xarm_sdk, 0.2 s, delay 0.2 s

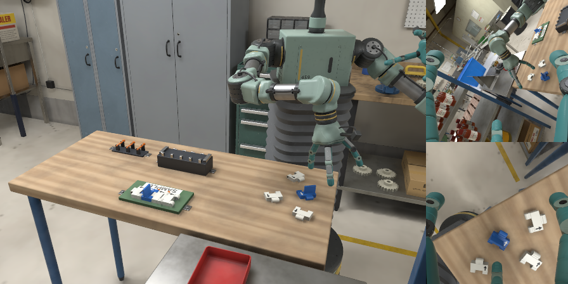R 610 -51 1041, 15 22 -96, 18 -96 -19, 142, tips 0 -82 147, 71 41 147, -71 41 147. L 377 221 1320, 49 -86 -12, -83 -42 -37, 142, tips 0 82 147, 71 -41 147, -71 -41 147. Base. Camera 1535 -383 1571, -90 -2 -43, -2 100 -1
right.set_servo_cartesian([610.0, -50.6, 1041.2, -168.7, -10.4, 8.4])
right.set_gripper_position(850)
right.move_thumb(0.0, -81.9, 146.7)
right.move_index(70.7, 40.8, 146.7)
right.move_middle(-70.7, 40.8, 146.7)
left.set_servo_cartesian([376.8, 221.4, 1320.1, -107.7, -67.4, -133.8])
left.set_gripper_position(850)
left.move_thumb(0.0, 82.0, 146.6)
left.move_index(71.1, -41.0, 146.5)
left.move_middle(-71.1, -41.0, 146.5)
base.move(0.0, 0.0, 0.0)

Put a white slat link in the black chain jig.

right.set_servo_cartesian([650.0, -107.0, 1053.3, -185.0, -14.4, 2.4])
right.move_thumb(0.0, -81.8, 146.7)
left.set_servo_cartesian([376.9, 221.2, 1320.3, -107.7, -67.4, -133.8])
base.move(-0.1, 0.1, 0.0)
